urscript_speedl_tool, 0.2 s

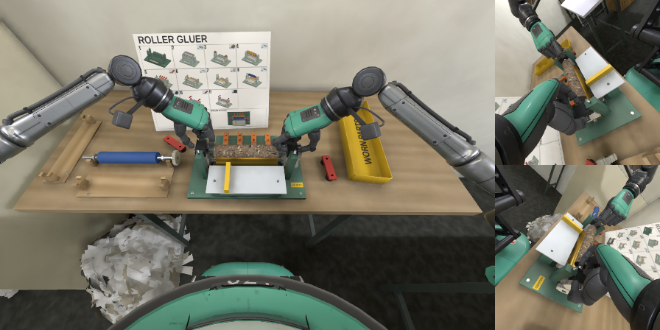R 123 401 309, 0 100 0, -100 0 1, 20, tips 16 23 107, 17 72 107, 6 43 74, -10 40 66, -21 39 60. L -128 393 325, 0 100 0, -100 0 1, 20, tips 15 -22 124, 15 -72 126, 6 -44 74, -10 -40 66, -22 -39 60. Base. Head 0 50. Camera 1299, 0 83 55, 100 0 0

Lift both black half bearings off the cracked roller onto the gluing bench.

speedl(in_tool([0.000, 0.000, 0.036, 0.00, 0.00, 0.00]), a=5) # right
rq_move(201) # right
set_thumb([0.000, 0.000, 0.000]) # right
set_index([0.000, 0.000, 0.000]) # right
set_middle([0.000, 0.000, 0.000]) # right
set_ring([0.000, 0.000, 0.000]) # right
set_little([0.000, 0.000, 0.000]) # right
speedl(in_tool([0.000, 0.000, 0.000, 0.00, 0.00, 0.00]), a=5) # left
rq_move(202) # left
set_thumb([0.000, 0.000, 0.000]) # left
set_index([0.000, 0.000, 0.000]) # left
set_middle([0.000, 0.000, 0.000]) # left
set_ring([0.000, 0.000, 0.000]) # left
set_little([0.000, 0.000, 0.000]) # left
set_base([0.000, 0.000, 0.00])
set_head([0.00, 0.00])
